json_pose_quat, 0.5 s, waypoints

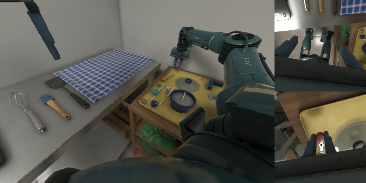R 458 -633 842, 1 0 -100, -95 -31 -1, 20. L 351 33 1108, 0 0 -100, 0 -100 0, 110. Base. Head -35 42. Camera 98 -48 1182, 61 -43 -67, -57 -82 0
{"right": {"position": [0.458, -0.633, 0.842], "rotation": [0.002, -0.808, 0.589, -0.002], "gripper": 0.020}, "left": {"position": [0.351, 0.033, 1.108], "rotation": [0.000, 1.000, 0.001, 0.000], "gripper": 0.110}, "base": [0.000, 0.000, 0.000], "head": [-0.609, 0.733]}

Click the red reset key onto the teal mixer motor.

{"right": {"position": [0.403, -0.595, 0.857], "rotation": [0.002, -0.806, 0.592, -0.002], "gripper": 0.011}}
